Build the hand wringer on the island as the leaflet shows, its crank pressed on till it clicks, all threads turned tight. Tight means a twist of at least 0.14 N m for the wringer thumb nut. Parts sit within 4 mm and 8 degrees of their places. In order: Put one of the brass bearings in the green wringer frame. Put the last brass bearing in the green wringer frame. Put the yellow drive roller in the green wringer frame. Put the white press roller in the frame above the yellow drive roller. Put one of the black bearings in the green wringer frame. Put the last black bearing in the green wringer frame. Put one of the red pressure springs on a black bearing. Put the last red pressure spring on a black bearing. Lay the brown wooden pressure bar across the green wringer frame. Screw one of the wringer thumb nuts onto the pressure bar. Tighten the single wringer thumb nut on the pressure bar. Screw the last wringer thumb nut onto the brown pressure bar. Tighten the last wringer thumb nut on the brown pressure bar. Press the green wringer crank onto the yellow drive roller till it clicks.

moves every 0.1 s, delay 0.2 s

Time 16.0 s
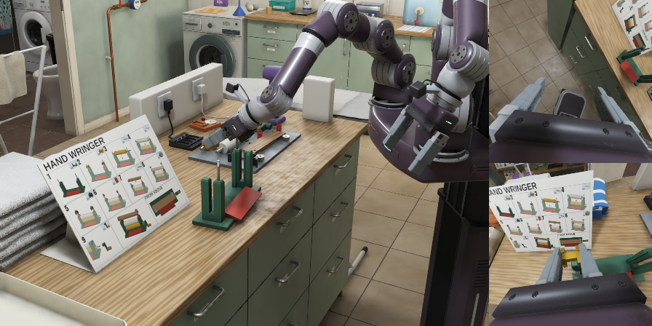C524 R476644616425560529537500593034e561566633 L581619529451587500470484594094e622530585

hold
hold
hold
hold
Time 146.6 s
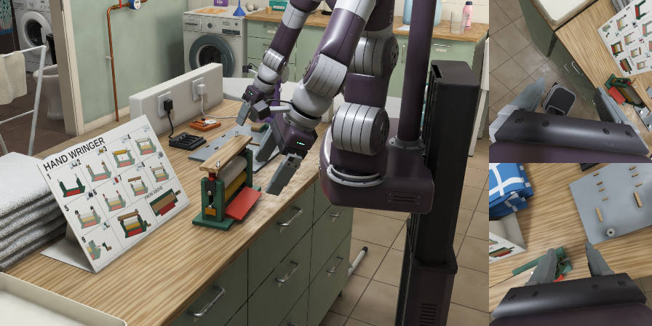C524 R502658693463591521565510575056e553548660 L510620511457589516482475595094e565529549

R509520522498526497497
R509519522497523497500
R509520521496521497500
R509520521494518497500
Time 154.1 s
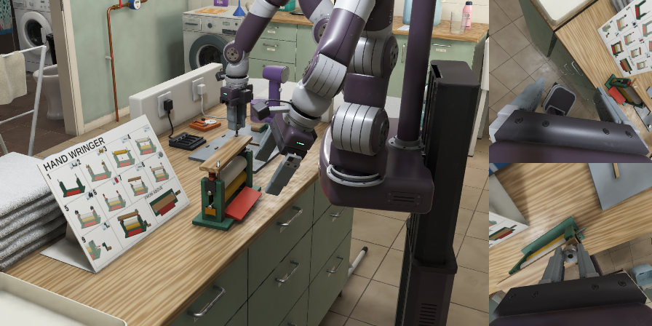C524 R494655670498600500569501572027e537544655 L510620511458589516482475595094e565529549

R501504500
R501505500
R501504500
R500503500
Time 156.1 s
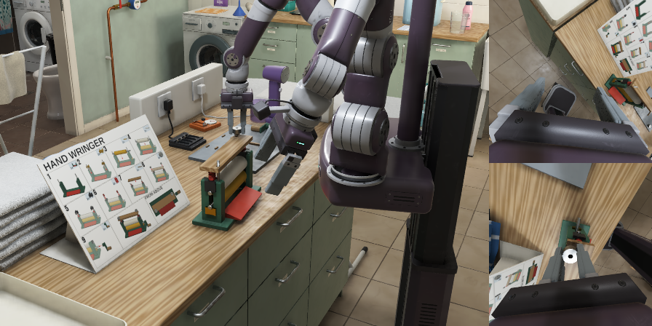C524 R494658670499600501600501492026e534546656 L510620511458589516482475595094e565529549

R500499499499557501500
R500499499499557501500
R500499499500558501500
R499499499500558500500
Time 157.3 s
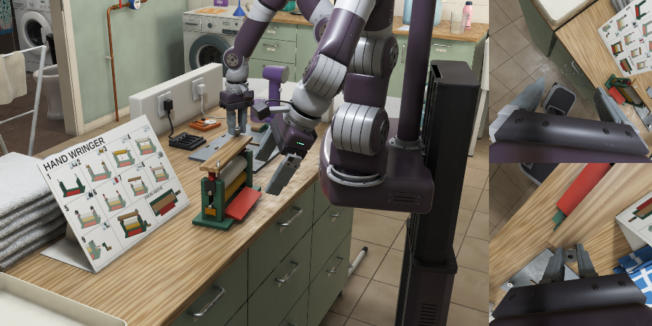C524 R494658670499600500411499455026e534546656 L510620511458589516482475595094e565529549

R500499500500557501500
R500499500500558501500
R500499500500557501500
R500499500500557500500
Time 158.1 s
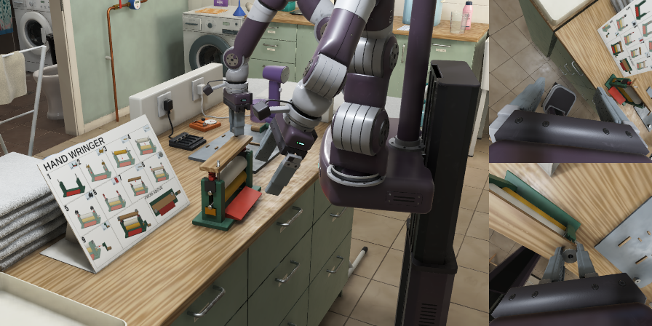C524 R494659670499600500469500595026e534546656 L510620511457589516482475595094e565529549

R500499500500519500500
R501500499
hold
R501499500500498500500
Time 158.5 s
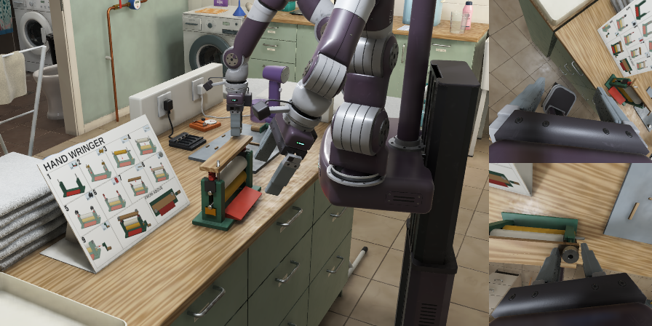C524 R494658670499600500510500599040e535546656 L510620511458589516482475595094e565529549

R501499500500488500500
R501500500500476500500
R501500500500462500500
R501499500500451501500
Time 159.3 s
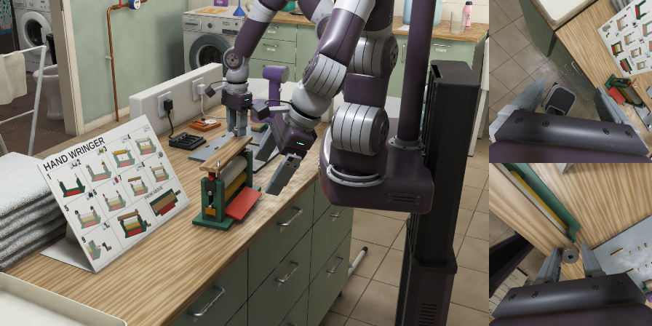C524 R494659670498600500432499574040e535546656 L510620511458589516482475595094e565529549

R501499500500446500500
R500499500500446500500
R500499500500446499500
R501500500500446499500
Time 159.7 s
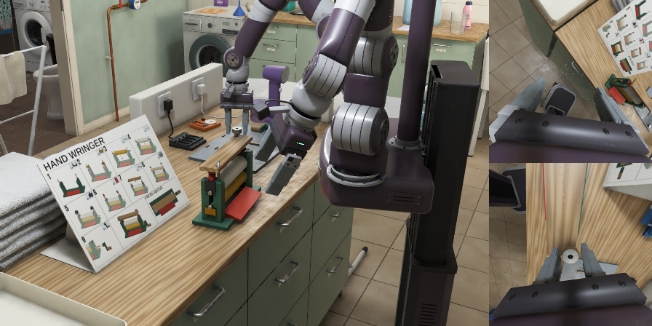C524 R494659670498600501400498500040e535546656 L510620511458589516482475595094e565529549

R501500500500446500500
R501499500500446500500
R501499500500445500500
R501499500500445500500
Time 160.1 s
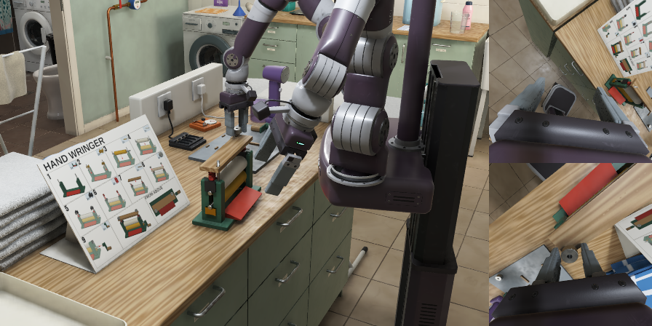C524 R494659670498600500431499427040e535546656 L510620511458589516482475595094e565529549

R501499500500446500500
R501500500501446500500
R501500500501446500500
R501499500500445500500e497498501 Le500501500
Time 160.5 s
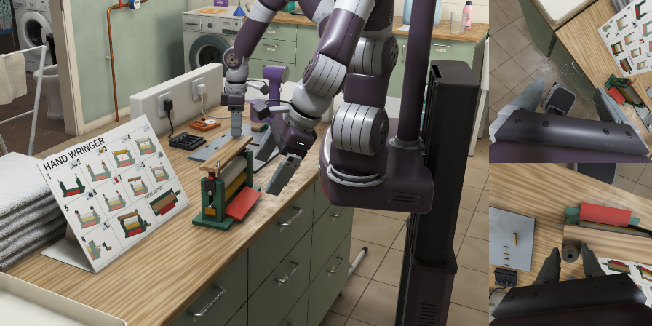C524 R494659670499600500507500400040e535546656 L510620511458589516482475595094e565529549

R501499500500446500500
R501500500500446500500
R501499500500445500500
R501499500501445500500
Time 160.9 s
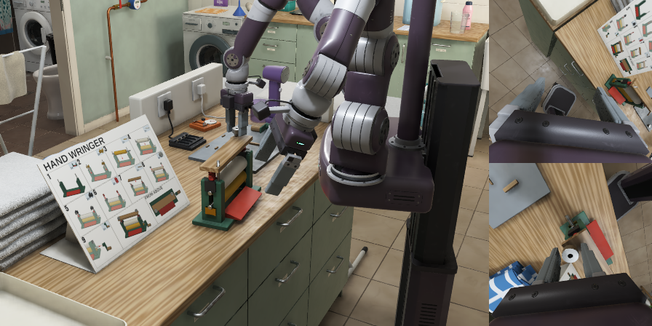C524 R494659670499600500577501437040e534546656 L510620511458589516482474595094e565529549

R501499500501446500500
R501499500500446500500
R501499500500446500500
R501500500500448500500
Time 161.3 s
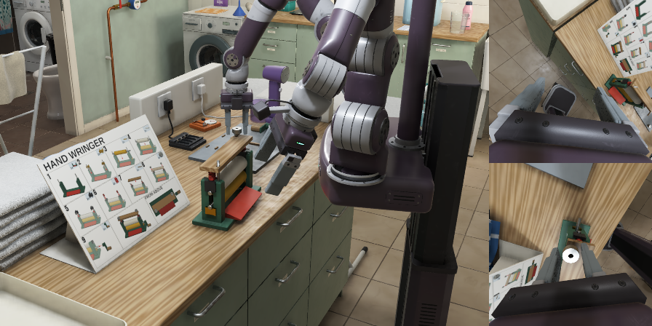C524 R494659670499600501599501514040e534546656 L510620511458589516482475595094e565529549

R500500500500457500500
R500499500500469500500
R501499500500483500500
hold
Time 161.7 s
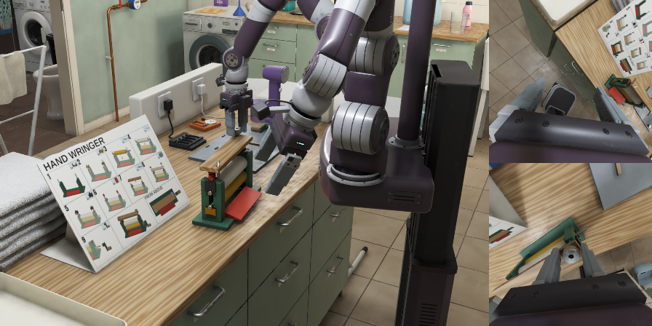C524 R494659670499600500567500575040e534546656 L510620511458589516482475595094e565529549

hold
hold
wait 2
R501499501500500501460
hold
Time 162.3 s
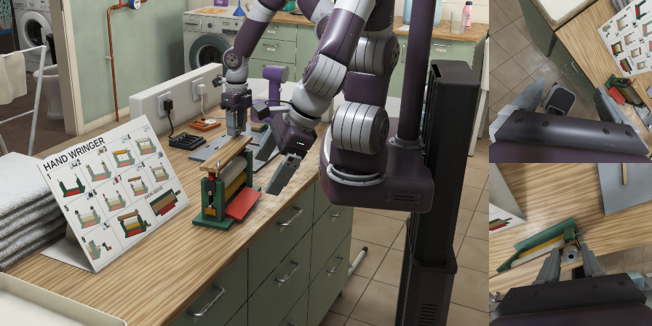C524 R494659670499600500559500581040e534546656 L510620511458589516482475595094e565529549

hold
hold
R501499500500502500500
R501499500500512500500
R501499500500524500500
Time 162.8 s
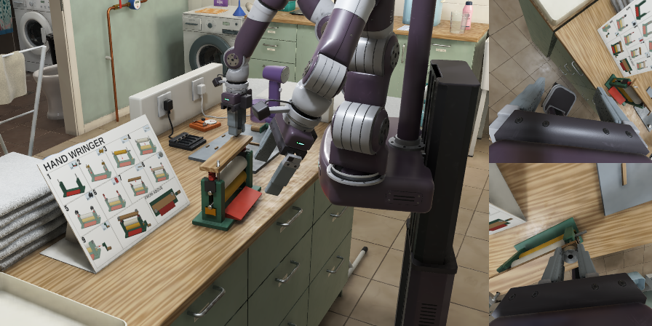C524 R494659670498600500559501581027e535546656 L510620511458589516482475595094e565529549

R501499500500537500500
R501500500500548500500
R501500500500553500500
R501500499499555500500
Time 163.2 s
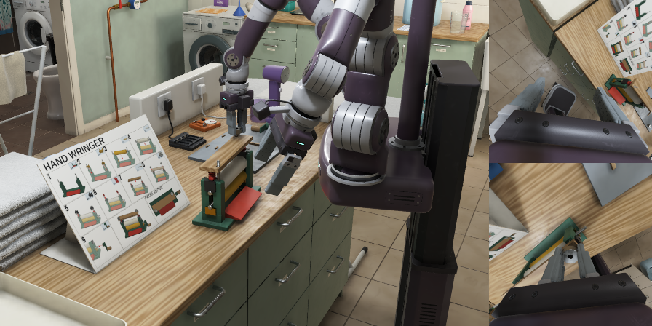C524 R494659671498600501583501556027e535546656 L510620511458589516482475595094e565529549

R501500499499555500500
R501500499500555500500
R501500499500555500500
R501500500500554501500
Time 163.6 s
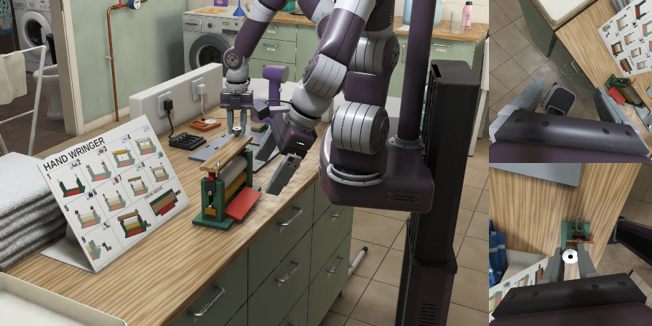C524 R494659671499600500598501478027e535546656 L510620511458589516482475595094e565529549

R500500500500554501500
R500500500499555500500
R500500500499555501500
R500500500500554501500
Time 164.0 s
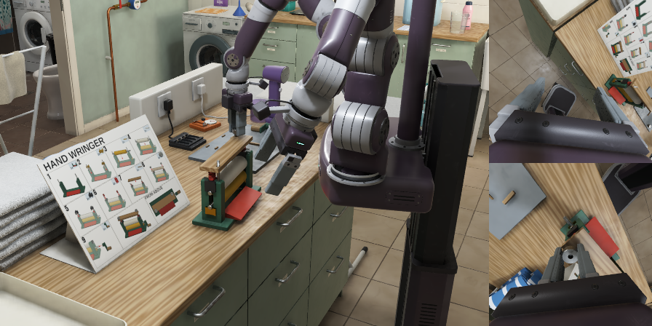C524 R495659670499600501551501414027e535546656 L510620511458589516482475595094e565529549

R500500500500554500500
R500500500500554500500
R500500500500555500500
R500500500500555501500
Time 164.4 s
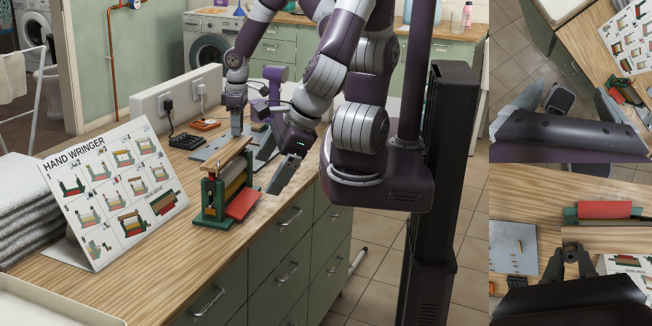C524 R495659670499600500471500404027e535546656 L510620511458589516482475595094e565529549

R500500501500554501500
R500500501500554500500
R501500500499554500500
R501500500500555501500
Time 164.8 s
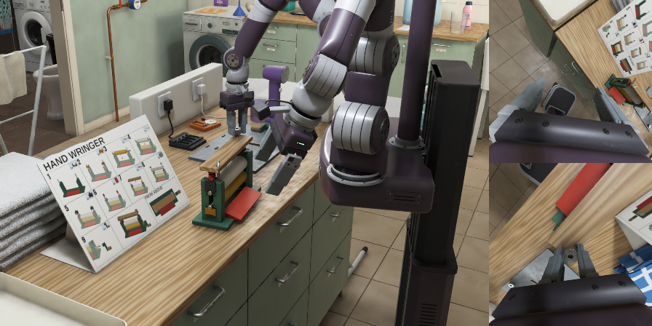C524 R494659670499600501410499456027e535546656 L510620510458589516482475595094e565529549

R501500500500555501500
R501500500500555501500
R501500500500555501500
R501500500500554501500
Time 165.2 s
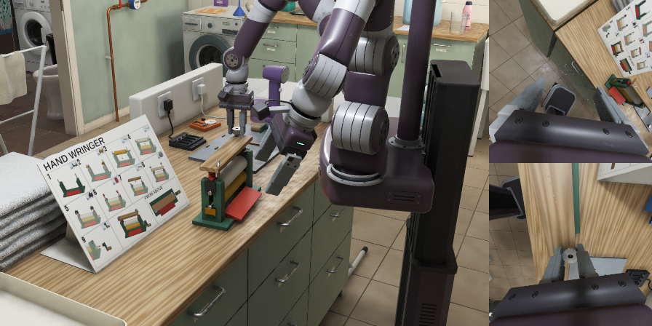C524 R494659670499600500407499536026e535547656 L510620511458589516482475595094e565529549

R501500500500554501500
R501500500500553501500
R501500500500544501500
R501500500501531501514
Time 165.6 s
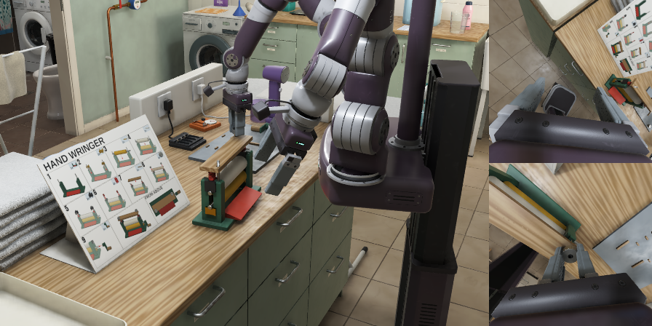C524 R494659670499600500462500593026e535547656 L510620511458589516482475595094e565529549

R501500500501517501500
hold
R500499500
R500499500500497500500
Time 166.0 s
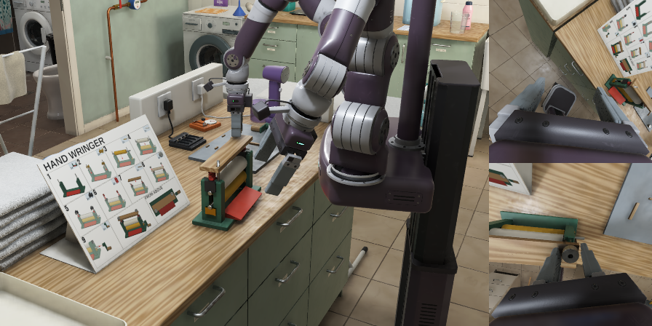C524 R495659670499600500511500599040e535547656 L510620511458589516482475595094e565529549

R500499500500488500500
R501499500500477500500
R501499500500462500500
R501499500500451500500
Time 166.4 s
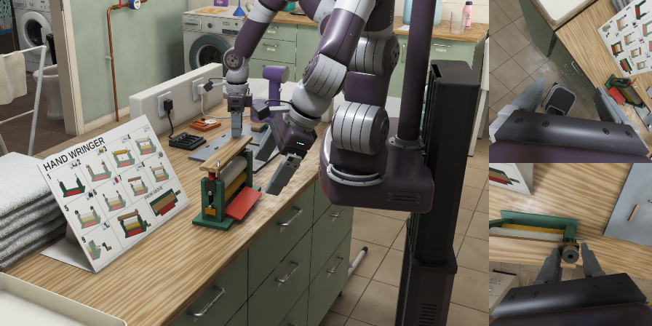C524 R494659670499600501504500600040e535547656 L510620511458589516482475595094e565529549

R501499500500446500500
R501500500500445500500
R501500500500446500500
R501499500500446500500
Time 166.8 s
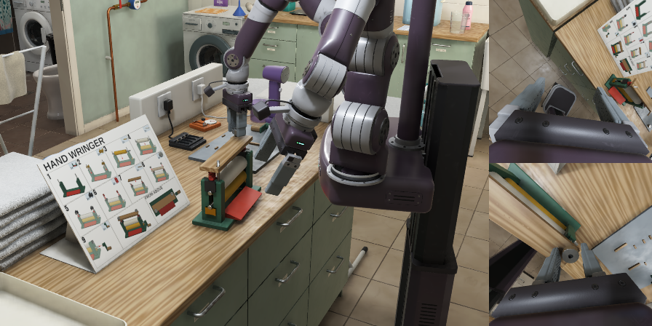C524 R494659670499600501440499580040e535547656 L510620511458589516482475595094e565529549

R501499500500446500500e497498501 Le500501500
R501499500500445500500
R501500500500445500500
R500500500500446500500
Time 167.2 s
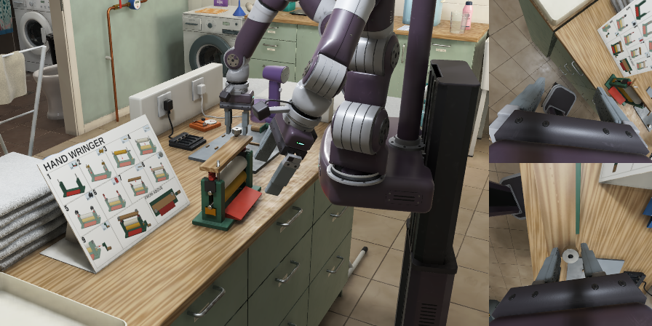C524 R495659670498600500401498512040e535546656 L510620511458589516482474595094e565530550

R500499500500446500500
R501499500501445500500
R501499500501445500500
R501499500500446500500
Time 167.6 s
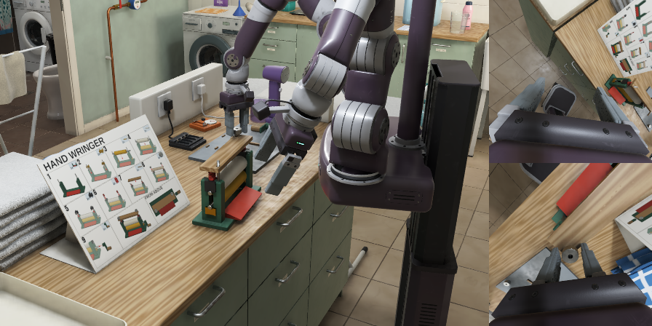C524 R494659670498600500424499435040e534546656 L510620511458589516482475595094e565530550

R501499500500446500500
R501500500500446500500
R501500500501445500500
R501499500501446500500
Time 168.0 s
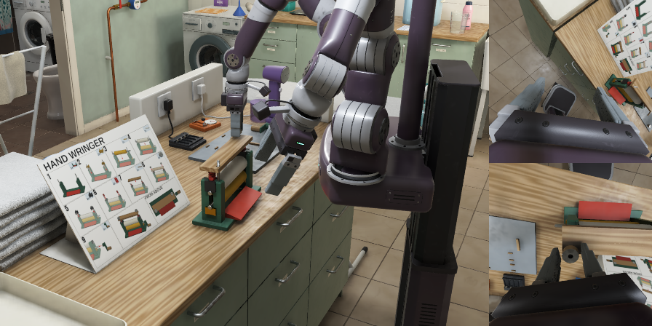C524 R494659670498600500496500400040e535546656 L510620511458589516482475595094e565530550

R501499500500446500500
R501499500500446500500
R501499500501445500500
R500499500501446500500
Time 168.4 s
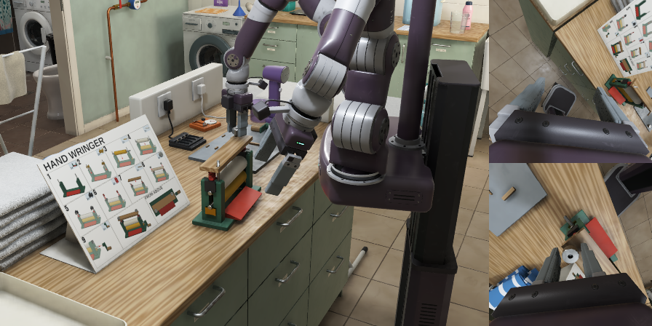C524 R494659670498600500570501429040e535546656 L510620511458589516482475595094e565530550

R500500500500446500500
R501500500500446500500
R501499500500445500500
R501499500500447500500
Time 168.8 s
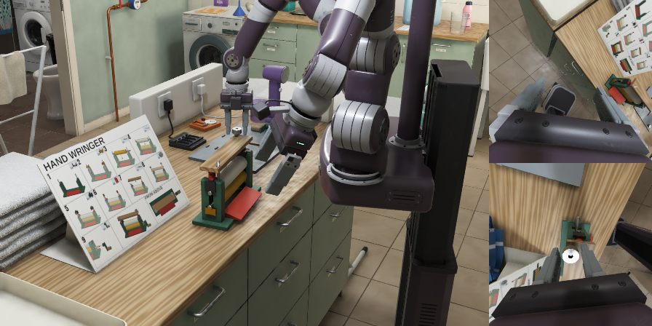C524 R494659670499600500600501503040e535547656 L510620511458589516482475595094e565530550

R501499500500457500500
R501499500500470500500
R501500500500484500500
hold
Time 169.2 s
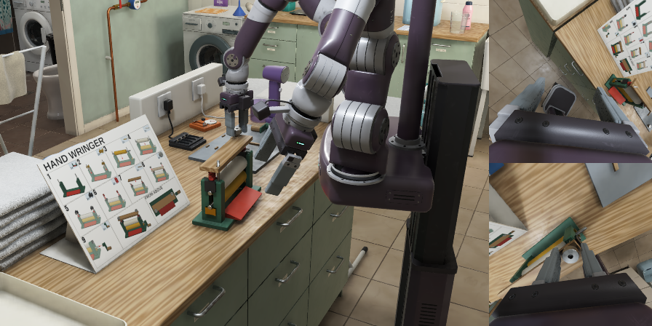C524 R494659670499600500571501571040e535547656 L510620511458589516482475595094e565530550

R501499500
R501499500500500500500
hold
R501499500500500500460
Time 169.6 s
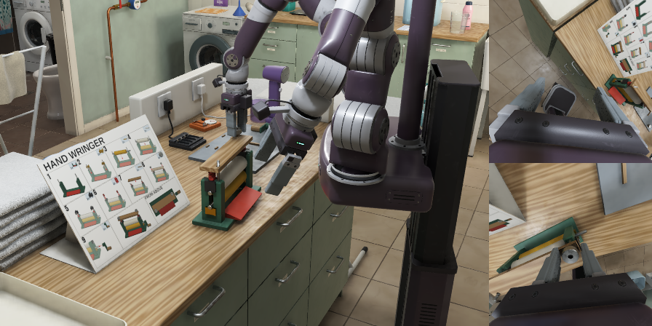C524 R494659670499600500560500580040e535547656 L510620511458589516482475595094e565530550

hold
hold
hold
R501499500500502501500
R501499500500512501500
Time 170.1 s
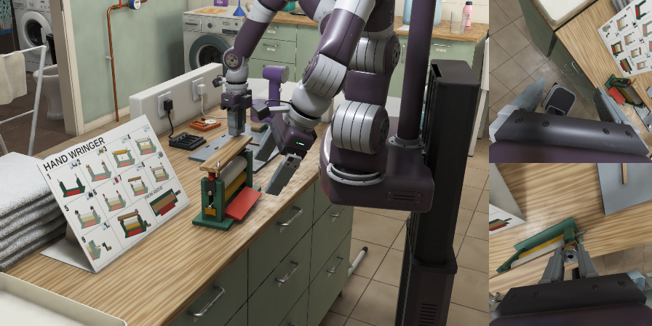C524 R494659670499600500560500580028e535547656 L510620511458589516482475595094e565530550

R501499500500524500500
R501499500500537500500
R501500500500548500500
R501500500500554500500
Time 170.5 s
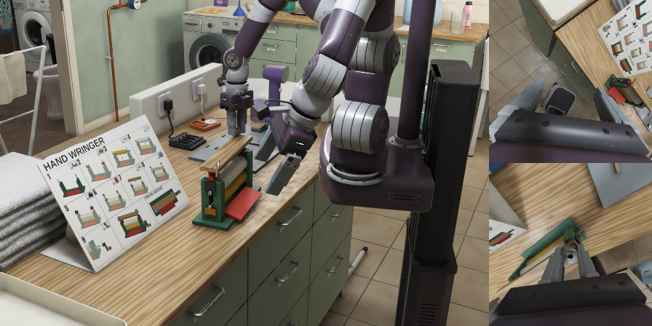C524 R494659670499600500578501563028e535547656 L510620511458589516482475595094e565530550

R501500500500555500500
R501500500500554500500
R501500500500554500500
R501500500500555500500
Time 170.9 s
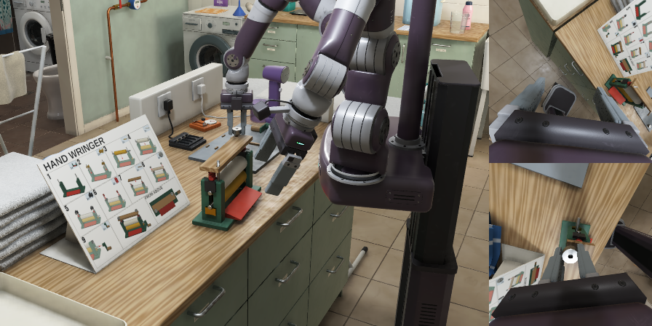C524 R494659670499600501599501488028e535547656 L510620511458589516482475595094e565530550

R501500500500555501500
R501500500500554501500
R501500500499554501500
R501500500499555501500
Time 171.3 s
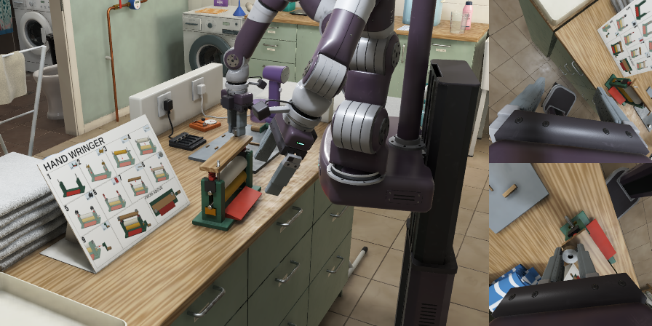C524 R494659670499600501559501419028e535547656 L510620511458589516482475595094e565530550

R501500500500555500500
R501500500500555500500
R500500500500555500500
R500500500500554500500
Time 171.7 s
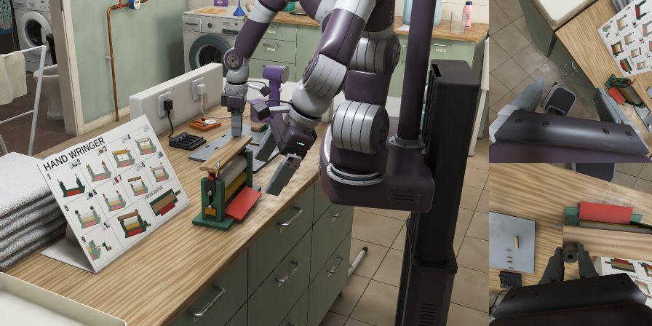C524 R495659670499600501481500402028e535547656 L510620511458589516482475595094e565530550

R501500500500554501500
R501500500500555501500
R501500500499555500500
R501500500499554500500
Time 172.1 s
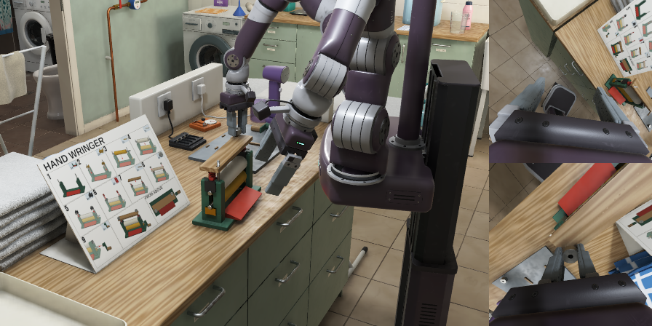C524 R494659670498600501415499448027e535547656 L510620511458589516482475595094e565530550

R501500500500554501500
R501500500500555501500
R501500500500555500500
R501500500500555500500
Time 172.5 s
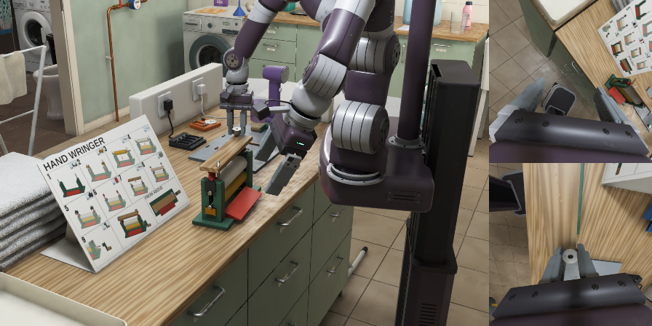C524 R494659670499600501404499527027e535547656 L510620511458589516482475595094e565530550

R501500500500554501500
R501500500500554501500
R501500500500552500500
R501500500500543500500
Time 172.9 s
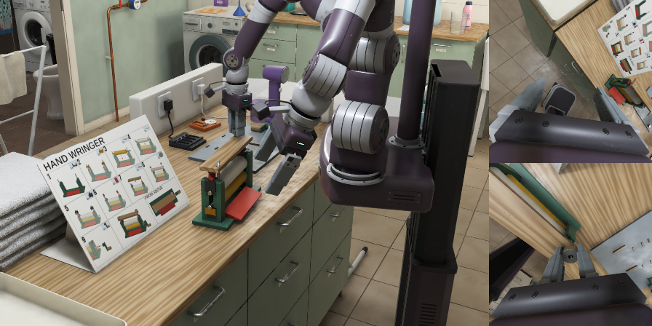C524 R494659670499600500454499589027e535547656 L510620511458589516482475595094e565530550

R501500500500531500513
R501500500500517500500
hold
hold
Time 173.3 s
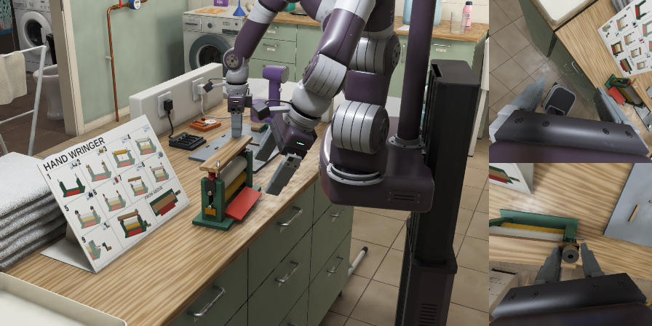C524 R494659670499600500509500600040e535547656 L510620511458589516482475595094e565530550

R501499500500498501500
R501499500500488500500
R501499500500476500500
R500499500500462500500
